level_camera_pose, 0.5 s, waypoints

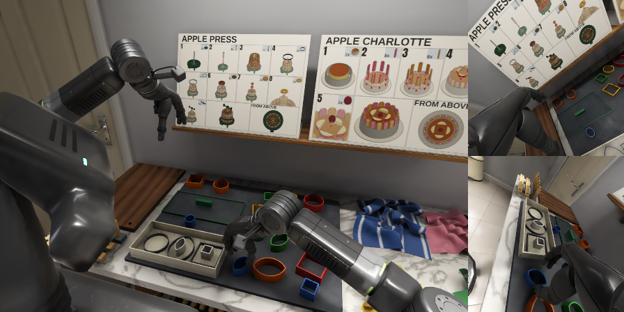R 6 575 517, 1 100 1, -70 0 72, 40, tips 15 19 124, 24 74 125, 6 74 126, -10 40 66, -21 39 60. L -177 300 716, 0 100 0, -30 0 -95, 96, tips 15 12 123, 23 -106 124, 6 -106 125, -10 -40 66, -21 -39 60. Base. Camera 1505, -1 48 88, 100 2 0
R501644379501600501430500572040t500500500i500500500m500500500r500500500l500500500 L456575429500600500470500405096t500500500i500500500m500500500r500500500l500500500 B500500500

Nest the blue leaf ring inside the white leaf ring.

R502650379500600500432500573040t500501500
